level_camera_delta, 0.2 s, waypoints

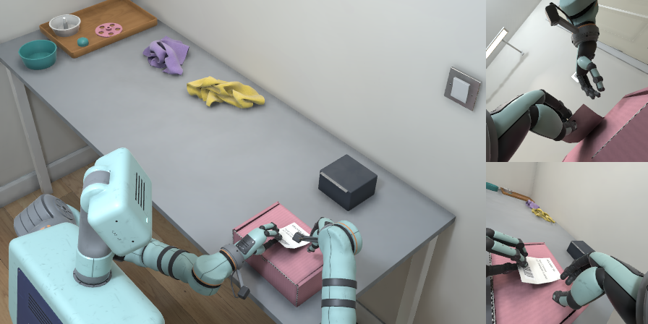R 162 1177 1033, -32 93 19, 32 -9 94, 22, tips 13 22 104, 18 56 106, 3 56 105. L 78 1189 1058, 65 53 55, -41 85 -33, 0, tips 13 -35 103, 17 -44 104, 3 -45 104. Base. Camera 2070, 0 67 75, 100 0 0

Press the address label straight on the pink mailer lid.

R480514542497495499501t500500500i500500500m500500500 L497509499t501495498i500505498m500502499 B500500500
